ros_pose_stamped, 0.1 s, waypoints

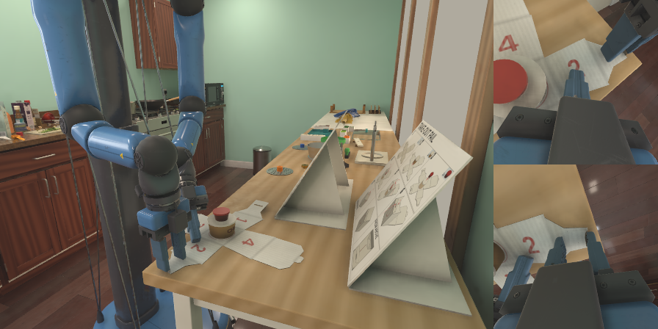R 433 -248 21, 0 5 -100, 0 -100 -5, 36. L 411 -152 20, 63 -42 -66, -55 -83 0, 0. Base. Camera 870 -608 376, -54 80 -27, 83 56 -2
right_pose: {position: {x: 0.4328, y: -0.2478, z: 0.0210}, orientation: {x: -1.000, y: 0.001, z: -0.001, w: 0.025}}
right_gripper: {position: 0.0355}
left_pose: {position: {x: 0.4106, y: -0.1522, z: 0.0197}, orientation: {x: 0.872, y: -0.263, z: 0.395, w: 0.120}}
left_gripper: {position: 0.0000}
base: {forward: 0.0000, left: 0.0000, turn_left: 0.000}

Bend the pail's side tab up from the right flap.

right_pose: {position: {x: 0.4327, y: -0.2415, z: 0.0155}, orientation: {x: -1.000, y: 0.006, z: 0.000, w: 0.024}}
right_gripper: {position: 0.0354}
left_pose: {position: {x: 0.4101, y: -0.1509, z: 0.0171}, orientation: {x: 0.876, y: -0.264, z: 0.386, w: 0.117}}
left_gripper: {position: 0.0044}
base: {forward: 0.0002, left: -0.0002, turn_left: 0.000}
